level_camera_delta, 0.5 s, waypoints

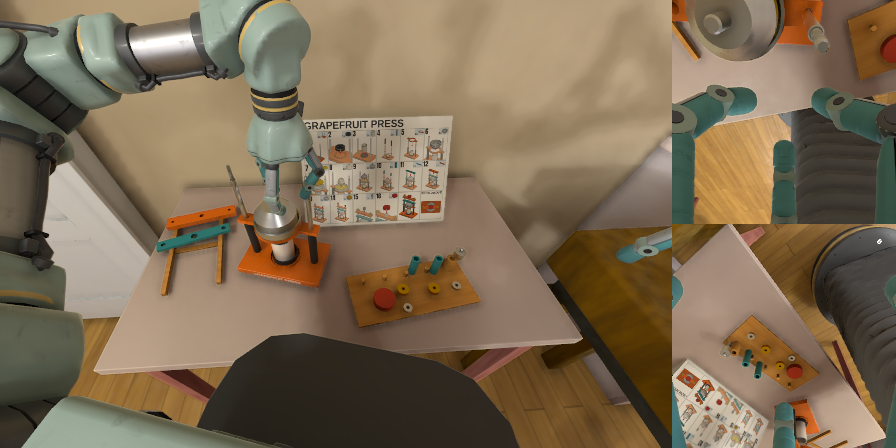R 424 258 149, 0 100 0, -88 0 -48, 142, tips 0 -82 147, 71 41 147, -71 41 147. L -87 309 355, -5 100 0, 94 5 33, 45, tips 0 31 146, 26 -15 146, -27 -15 146. Base. Camera 599, 0 73 68, 100 0 0

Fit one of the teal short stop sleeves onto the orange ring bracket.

R502501500500500500500 L657571495501474497499t500500500i501499500m500500500 B500500500
